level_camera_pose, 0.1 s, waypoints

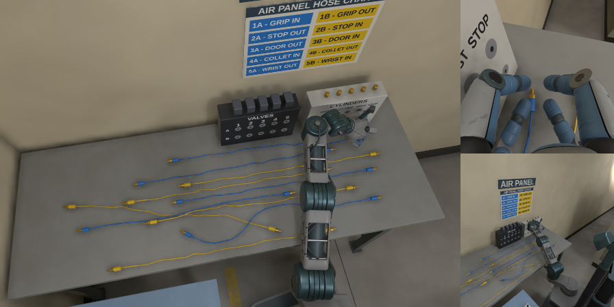R 519 1152 691, 67 68 31, -14 52 -84, 32, tips 0 -25 158, 26 0 157, 0 26 158, -26 0 157. Base. Camera 1226, 0 89 45, 100 -1 0
R630788423567568531486552416032t500500500i500500500m500500500r500500500 B500500500

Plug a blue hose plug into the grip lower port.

R629791424561568540499552415032t500500499
